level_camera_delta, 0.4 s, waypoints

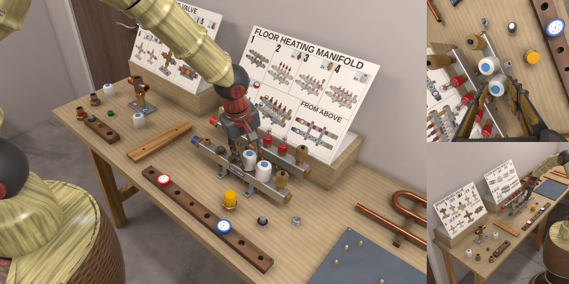R 100 631 679, 22 96 16, -90 26 -36, 45. Base. Camera 760, 0 65 76, 100 0 0

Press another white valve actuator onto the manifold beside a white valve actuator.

R498520499500500500490 B499500500
